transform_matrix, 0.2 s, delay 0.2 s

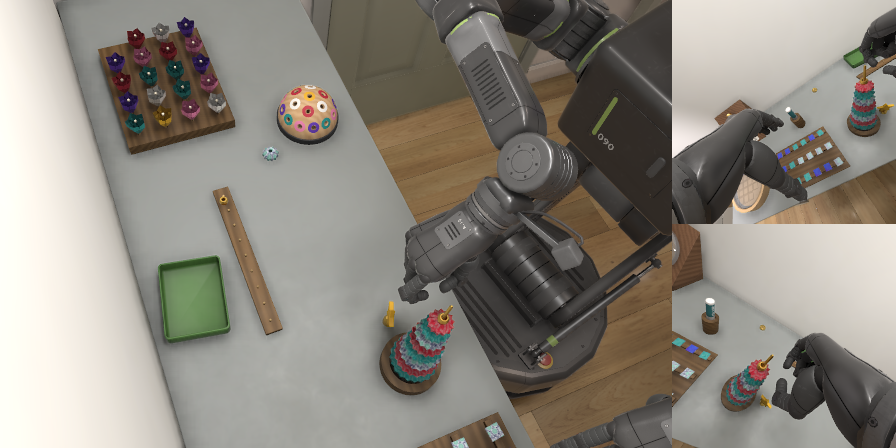R 567 28 230, 5 13 -99, 98 -21 2, 8, tips 18 30 107, 18 62 108, 7 44 69, -10 41 61, -22 40 55. L 534 277 293, -2 -8 -100, -98 20 0, 96, tips 15 12 123, 21 -106 124, 4 -106 125, -13 -107 122, -28 -104 102. Camera 901 168 978, -34 -34 -88, -82 56 9
right matrix: 0.200 0.978 0.053 0.567 0.969 -0.206 0.134 0.028 0.142 0.025 -0.990 0.230; gripper: 0.008; thumb: 0.018 0.030 0.107; index: 0.018 0.062 0.108; middle: 0.007 0.044 0.069; ring: -0.010 0.041 0.061; little: -0.022 0.040 0.055
left matrix: -0.203 -0.979 -0.017 0.534 -0.976 0.203 -0.084 0.277 0.086 -0.001 -0.996 0.293; gripper: 0.096; thumb: 0.015 0.012 0.123; index: 0.021 -0.106 0.124; middle: 0.004 -0.106 0.125; ring: -0.013 -0.107 0.122; little: -0.028 -0.104 0.102

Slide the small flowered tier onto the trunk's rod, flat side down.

right matrix: 0.246 0.968 0.059 0.556 0.957 -0.252 0.142 -0.067 0.152 0.022 -0.988 0.214; gripper: 0.020; thumb: 0.017 0.022 0.107; index: 0.017 0.072 0.107; middle: 0.007 0.044 0.073; ring: -0.010 0.041 0.064; little: -0.021 0.039 0.058
left matrix: -0.203 -0.979 -0.016 0.534 -0.976 0.203 -0.082 0.277 0.084 -0.001 -0.996 0.293
